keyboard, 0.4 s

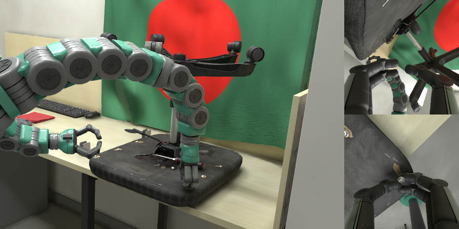R 82 516 1107, 0 100 0, 25 0 -97, 0, tips 0 -8 128, 12 8 132, -12 0 127. L -223 439 1271, 98 -1 22, -16 -70 70, 11, tips 0 15 130, 12 -13 131, -12 -14 131. Camera 591, 2 25 97, 100 -7 0

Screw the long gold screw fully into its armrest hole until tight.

R> w2 e24 L> d1 x1
